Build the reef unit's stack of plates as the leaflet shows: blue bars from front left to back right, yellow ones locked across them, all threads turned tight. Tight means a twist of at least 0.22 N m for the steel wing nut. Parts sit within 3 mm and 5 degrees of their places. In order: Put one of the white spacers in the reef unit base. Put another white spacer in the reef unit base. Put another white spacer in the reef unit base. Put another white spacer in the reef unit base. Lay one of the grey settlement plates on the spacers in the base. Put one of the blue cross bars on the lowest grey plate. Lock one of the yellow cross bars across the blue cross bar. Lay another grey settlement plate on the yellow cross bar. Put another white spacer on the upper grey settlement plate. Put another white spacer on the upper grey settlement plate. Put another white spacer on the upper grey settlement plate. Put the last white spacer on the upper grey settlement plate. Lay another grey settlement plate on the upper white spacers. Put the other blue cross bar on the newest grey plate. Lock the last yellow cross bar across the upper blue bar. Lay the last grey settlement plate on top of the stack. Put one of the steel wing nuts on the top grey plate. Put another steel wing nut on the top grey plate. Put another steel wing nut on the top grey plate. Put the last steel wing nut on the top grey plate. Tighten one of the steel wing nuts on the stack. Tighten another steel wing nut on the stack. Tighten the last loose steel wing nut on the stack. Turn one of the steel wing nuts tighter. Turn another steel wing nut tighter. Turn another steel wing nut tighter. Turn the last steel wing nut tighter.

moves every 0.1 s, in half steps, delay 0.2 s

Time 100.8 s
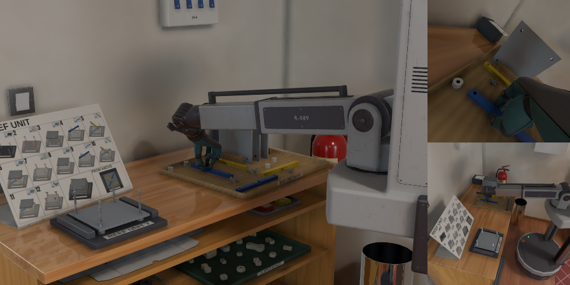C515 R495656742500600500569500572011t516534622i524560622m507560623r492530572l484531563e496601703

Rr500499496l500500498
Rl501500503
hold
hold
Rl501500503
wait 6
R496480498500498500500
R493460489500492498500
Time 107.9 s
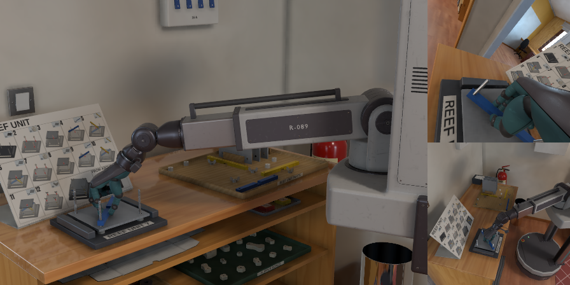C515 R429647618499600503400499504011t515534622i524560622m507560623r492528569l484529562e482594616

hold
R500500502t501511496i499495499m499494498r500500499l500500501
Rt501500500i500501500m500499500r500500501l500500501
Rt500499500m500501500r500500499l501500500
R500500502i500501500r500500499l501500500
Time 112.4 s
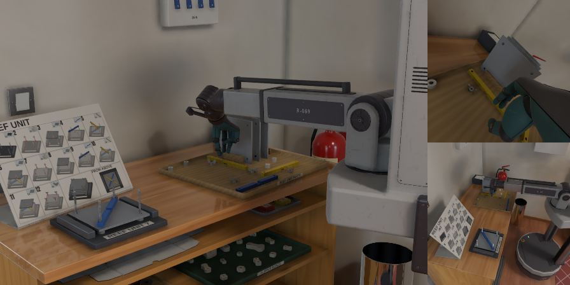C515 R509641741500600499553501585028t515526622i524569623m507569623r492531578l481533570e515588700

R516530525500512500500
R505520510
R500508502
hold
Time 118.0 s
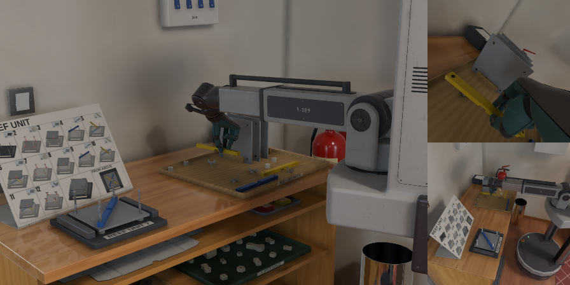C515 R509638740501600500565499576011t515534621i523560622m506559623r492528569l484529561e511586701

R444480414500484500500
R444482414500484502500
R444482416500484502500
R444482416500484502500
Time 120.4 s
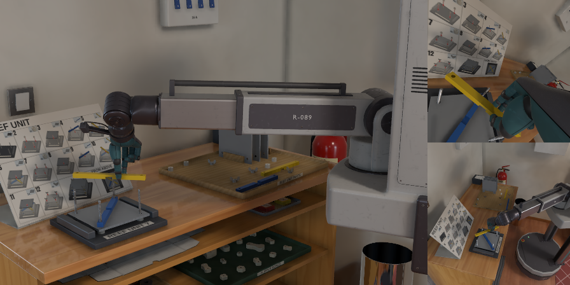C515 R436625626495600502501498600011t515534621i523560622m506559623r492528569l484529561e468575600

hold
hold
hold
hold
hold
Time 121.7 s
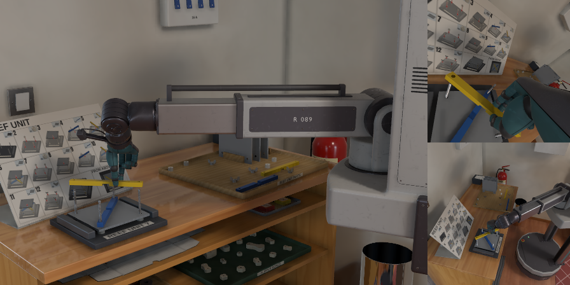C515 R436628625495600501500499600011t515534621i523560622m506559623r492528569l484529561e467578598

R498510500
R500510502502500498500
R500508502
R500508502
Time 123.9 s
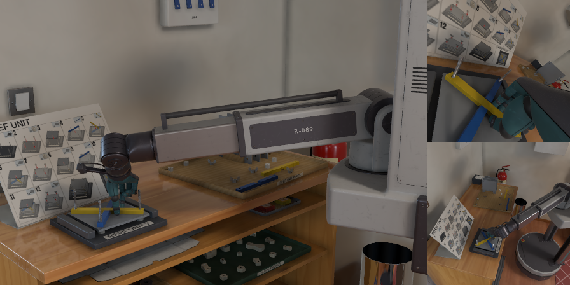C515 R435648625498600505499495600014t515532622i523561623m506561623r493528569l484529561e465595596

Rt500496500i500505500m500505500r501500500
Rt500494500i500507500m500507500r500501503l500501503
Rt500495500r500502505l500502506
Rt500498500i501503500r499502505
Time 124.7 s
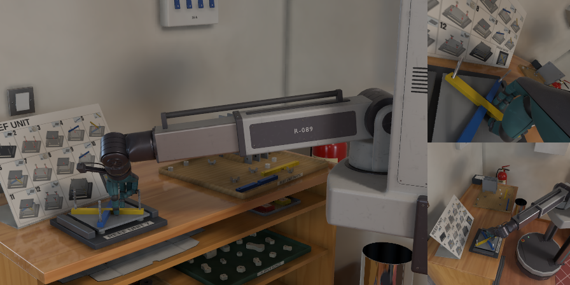C515 R436647625498600505499495600026t515527622i524568623m506568623r491531577l482531569e465595596

R509410517t501506498i500496499m500496499r500500499l501500500
R527428544500506500500t499492502i501502500m500502501r500500501l500500502
R545450574500510500500i500501501
R554468588500512500500
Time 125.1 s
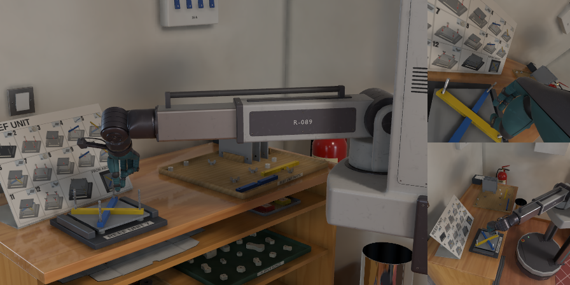C515 R436632626498600505500495600015t515535620i523565622m506564622r491531578l482532569e466582597

R555476594500512498500
R555480594500512498500
R555480592500512500500
R555480592500512500500
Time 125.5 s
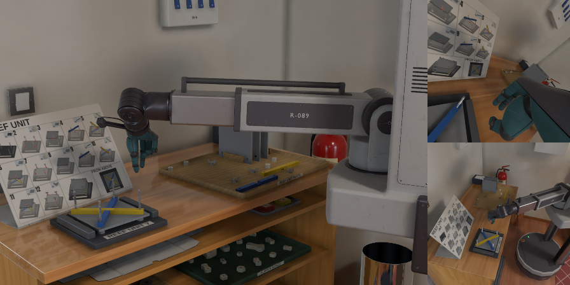C515 R447624644498600505508495600021t514529622i523566623m506566623r491531578l481532571e475575612

R555480594500512500500
R555482594500512500500
R555482594500512498500
R557482595500514498500
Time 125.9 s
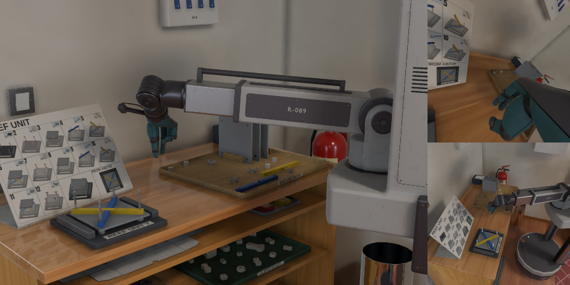C515 R461619666499600504519496598022t514529622i523566623m506566623r491531578l481532571e484571629

R555484594500514500500
R555486594500512500500
R555488594500512498500
R555488594500512498500
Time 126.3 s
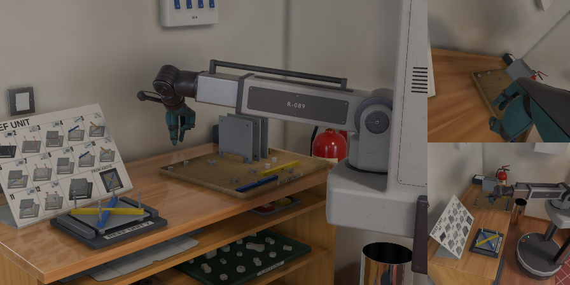C515 R474615687499600503528497596022t514529622i523566623m506566623r491531578l481532571e492568646

R555488594500512500500
R557488595500514500500
R555490594502514500500
R555494594502512498500
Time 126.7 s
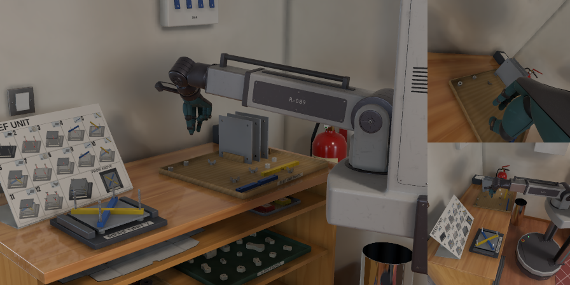C515 R487612708500600502537498593022t514529622i523566623m506566623r491531578l481532571e500565664

R557494595500512498500
R555494594500512500500
R555496594500512500500
R555496594500512500500
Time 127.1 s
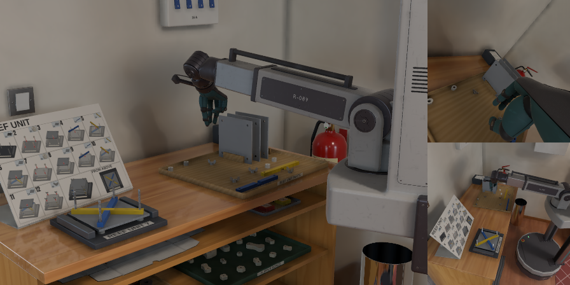C515 R498611726500600502545498589022t514529622i523566623m506566623r491531578l481532571e508563682

R555498594500512500500
R555498594500514498500
R555500594500514498500
R555500594502512500500
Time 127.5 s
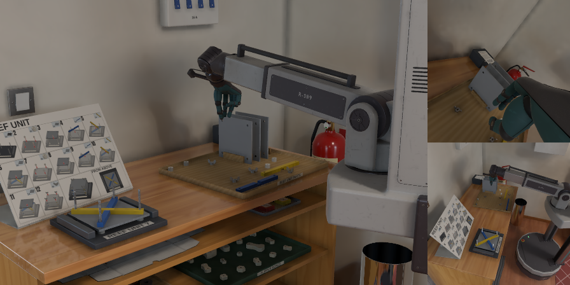C515 R511610746500600501553500585022t514529622i523566623m506566623r491531578l481532571e516562702

R555500592502512500500
R557500595500512498500
R555500592500512498500
R553502590500512500500
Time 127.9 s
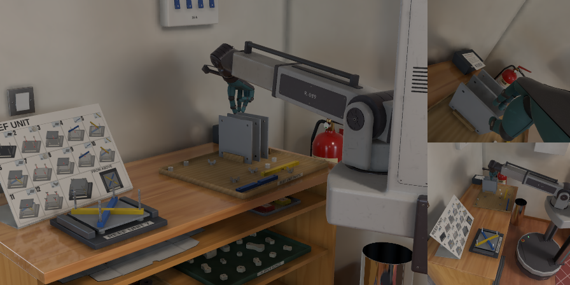C515 R525610770500600500562500579022t514529622i523566623m506566623r491531578l481532571e523562722

R548504582500512500500
R534514557502508500500
R518524531502504500500
R505518510
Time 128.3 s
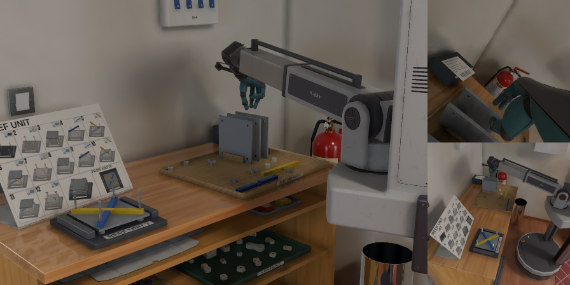C515 R537611788500600499568501573022t514529622i523566623m506566623r491531578l481532571e530562742

R498506502
hold
hold
hold
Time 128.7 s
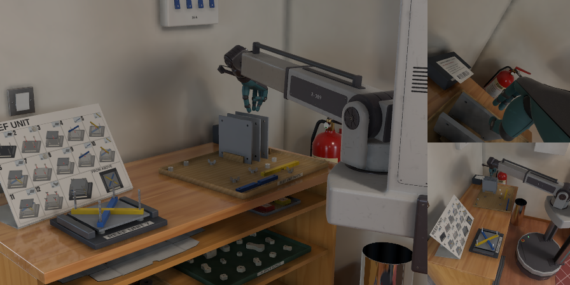C515 R538614791500600500569500572022t514529622i523566623m506566623r491531578l481532571e532565746

hold
R498500498
R498500496
hold
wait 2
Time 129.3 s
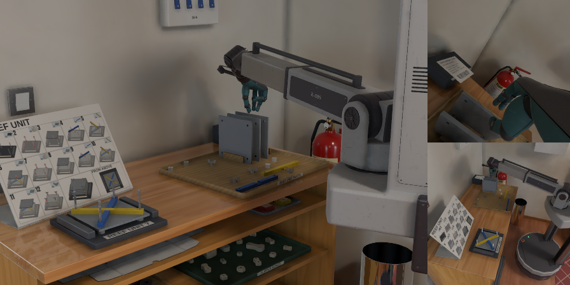C515 R538614790500600500569500572022t514529622i523566623m506566623r491531578l481532571e532565745

R498516502
R498532504498500498500
R498536502
R498532500
R498530500
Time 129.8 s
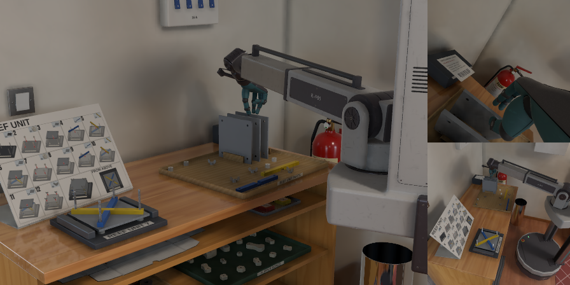C515 R538616791500600500569500572022t514529622i523566623m506566623r491531578l481532571e532568746

R498526500
R498514500
hold
hold
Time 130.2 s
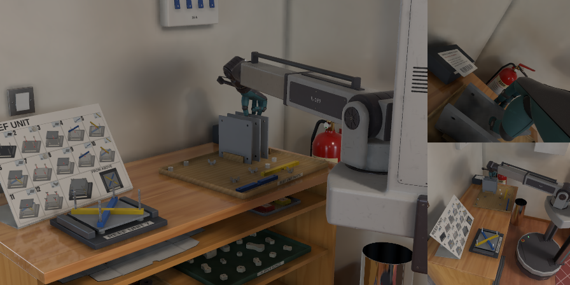C515 R538624791501600499569500572022t514529622i523566623m506566623r491531578l481532571e532574746

Rt501502500i500496499m500499500
Rt501505500i500493498m500496500
Ri500494499
Rt500504500i500498500m500496500
Rt500504500m500496500
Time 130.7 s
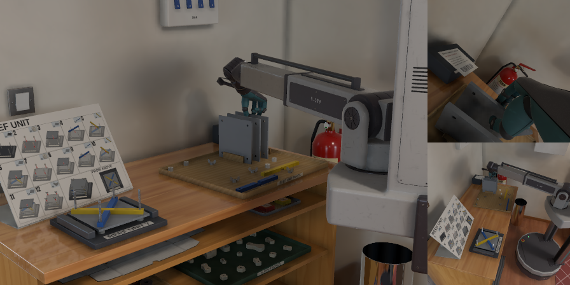C515 R538625791501600499569500572017t515531622i523562622m506564623r491531578l481532571e532574746

Ri500499500m500496500
Rt500503500i500496499m500496500
Rt500504500m500496500
Ri500496499m500496500
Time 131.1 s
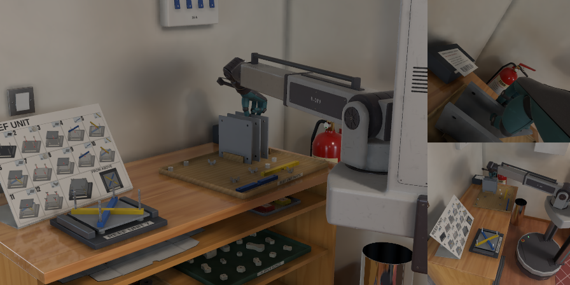C515 R538625791501600499569500572007t515536622i523559622m506558623r491531578l481532571e532574746

Rt500499500i501500500m500495500
Rt501509496i499498499m500496498r500500499l501500500
R498502500t503527486i497489496m499488493r500499496l501500497
Rt506540474i496481492m498481487l502499496
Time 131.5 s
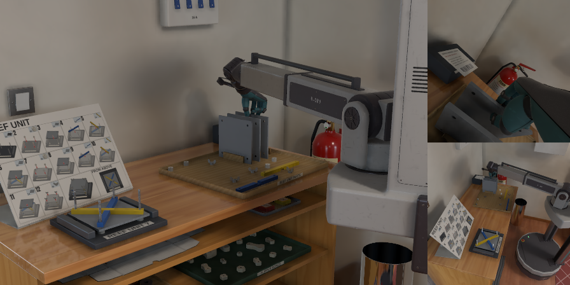C515 R538624791501600499569500572004t515536622i524556621m506555623r491531578l481532571e532574746

Rt507541472i496479491m498478486r500499496
R500500500r500499496l502500496
Rt507539472r500499496l502500496
Rr500499496l501500496
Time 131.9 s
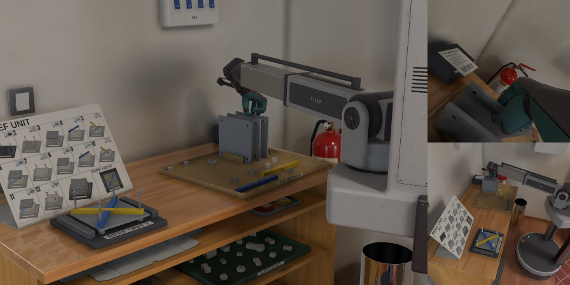C515 R538625791501600499569500572000t515540621i523555621m507555622r492530575l483531567e531574746

R498500500r500499496l501499496
hold
Rr500499496l501499502
hold
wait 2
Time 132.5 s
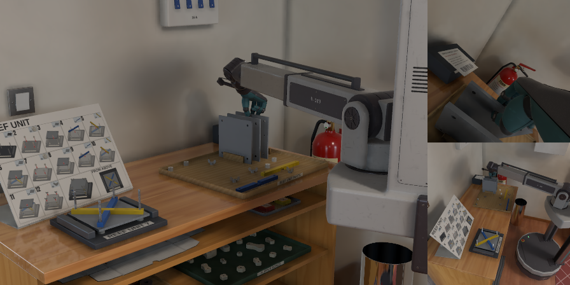C515 R538625791501600499569500572000t516541621i524555621m507555622r492528570l484530562e532574746

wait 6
R498470500
R498436500
R498404500
R498382500
R498372500
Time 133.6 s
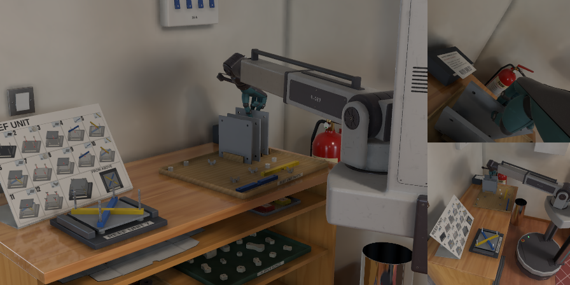C515 R538618791501600499569500572000t516540621i524555621m507555622r492528570l484530562e532569746

R502374502
R511382513
R520396524500498498500
R508436521498488494500
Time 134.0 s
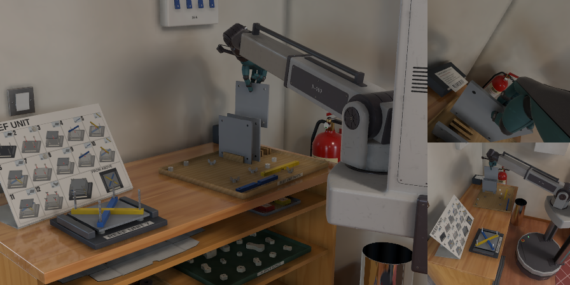C515 R538595791501600499569500572000t516541621i524555621m507555622r492528570l484529562e531545746

R485474507495474488500
R448490476491460481500
R416490448490452477500
R399488432488448477500
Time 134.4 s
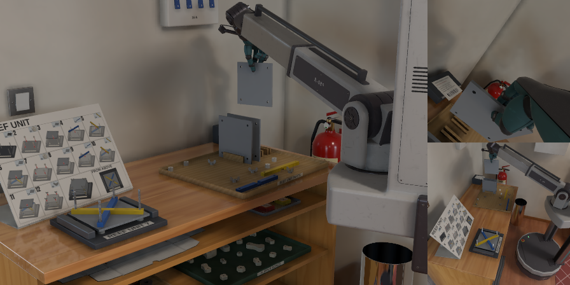C515 R539577795506600497562499579000t516541621i524555621m507555622r492528570l484529562e532532749

R397490428488448477500
R401492426488448475500
R405492425488446473500
R412492421490448473500
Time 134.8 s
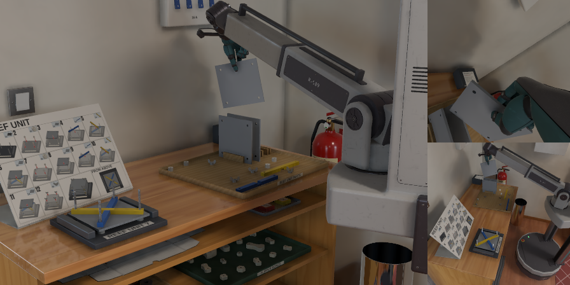C515 R520574781525597495527498596000t516541621i524555621m507555622r492528570l484529562e516532736

R416492418492448473500
R420494418492448471500
R422496416492448471500
R424500414492448471500
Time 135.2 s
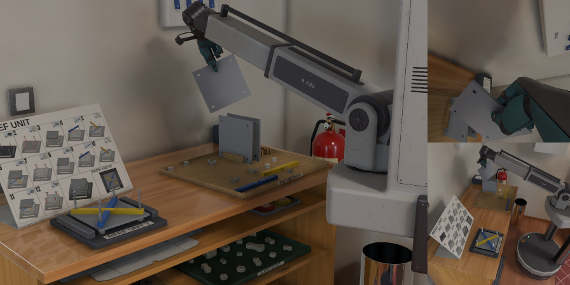C515 R501573764546589502487504599000t516541621i524555621m507555623r492528570l484529562e501531718

R428502412494448469500
R434504415496450470500
R436506413496448470500
R440510411496448470500
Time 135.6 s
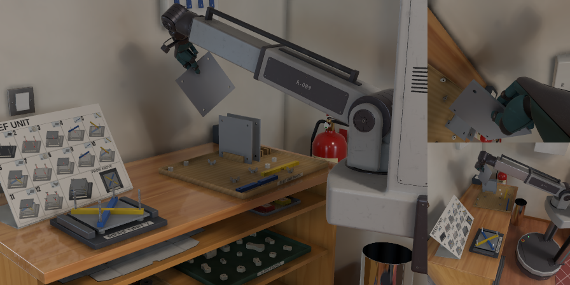C515 R485572746561577520452516586000t516541621i524555621m507555623r492528570l484529562e488533698

R445512410498450470500
R447514408500450468500
R449518408500450468500
R453522408502450468500
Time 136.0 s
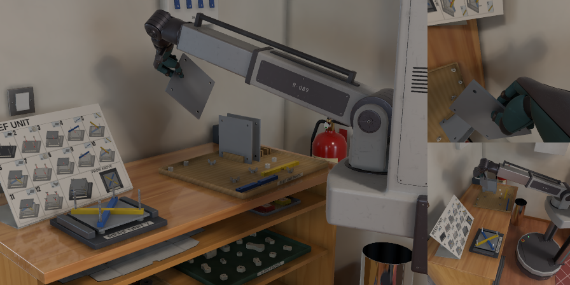C515 R471573727565562544428532561000t516541621i524555621m507555623r492528570l484529562e481537677

R455526408505450466500
R459528407505450466500
R461530407506450468500
R465532407508450469500
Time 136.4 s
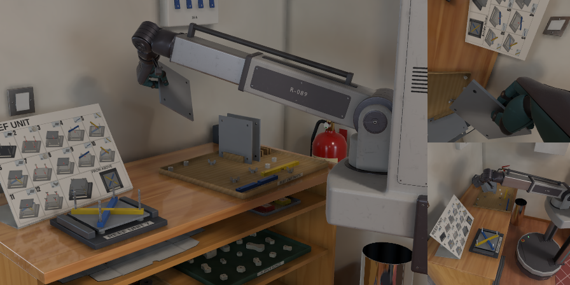C515 R460578707556544570420551532000t516541621i524555621m507555623r492528570l484529562e476544656

R467534405508452469500
R471540406510452469500
R473542404510450469500
R475546404512452469500
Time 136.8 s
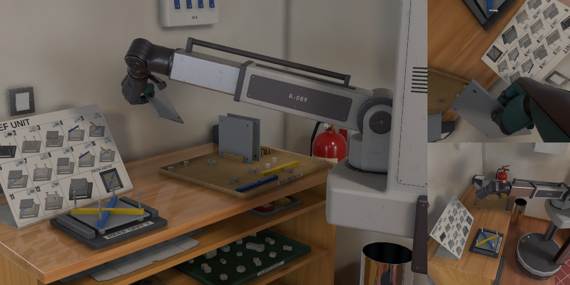C515 R452583689538530588426567509000t516541621i524555621m507555623r492528570l484529562e476552635

R477548402514452469500
R481550402516450469500
R483550402516450469500
R487552401518452469500
